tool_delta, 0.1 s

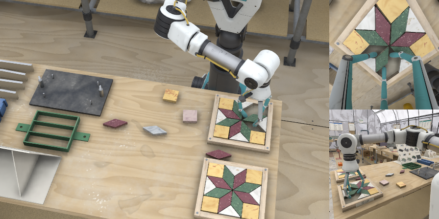R 326 1418 1056, 0 100 0, -10 0 99, 50, tips 0 -32 200, 23 13 200, -31 18 200. Base. Camera 1446, 0 79 61, 100 1 0

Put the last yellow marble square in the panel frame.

R501500491500500500506t500495500i508505500m500500500
